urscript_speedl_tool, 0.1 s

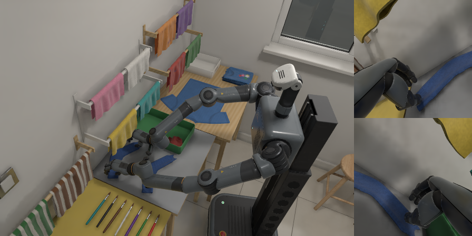R -171 1304 1158, -41 87 26, -74 -48 47, 30, tips 17 24 124, 26 70 125, 6 69 125, -15 70 121. L -255 1305 948, -47 87 13, 84 49 -23, 28, tips 17 -24 123, 26 -69 124, 6 -69 124, -15 -70 121. Base. Camera 1346, 5 68 73, 100 -7 0

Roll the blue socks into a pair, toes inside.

speedl(in_tool([0.002, -0.021, 0.040, 0.10, -0.04, 0.05]), a=5) # right
rq_move(186) # right
set_thumb([0.000, -0.030, 0.000]) # right
set_index([0.000, 0.000, 0.000]) # right
set_middle([0.000, 0.000, 0.000]) # right
set_ring([0.000, 0.000, 0.000]) # right
speedl(in_tool([0.014, 0.018, 0.031, -0.09, 0.04, 0.01]), a=5) # left
rq_move(187) # left
set_thumb([0.001, 0.015, 0.000]) # left
set_index([0.000, -0.020, 0.000]) # left
set_middle([0.000, 0.016, 0.000]) # left
set_ring([0.001, 0.009, 0.000]) # left
set_base([0.000, 0.000, 0.00])
